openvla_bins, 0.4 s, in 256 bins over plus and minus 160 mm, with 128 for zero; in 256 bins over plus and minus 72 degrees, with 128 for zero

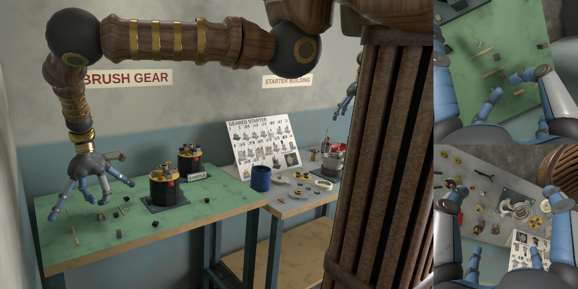R 691 -135 1499, -3 95 31, -99 2 -16, 195, tips 0 -110 179, 109 0 179, 0 109 179, -109 0 179. L -397 198 1004, 13 97 20, 80 2 -60, 24, tips 0 22 163, 146 0 158, 0 -22 163, -146 0 157. Base. Camera 1373, 3 -95 -31

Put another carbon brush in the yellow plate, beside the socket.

128 128 128 128 128 128 255 128 128 128 128 128 128 128 128 128 128 128 128 129 135 131 128 128 128 32 128 128 128 128 128 128 128 128 128 128 128 128 128 128 128
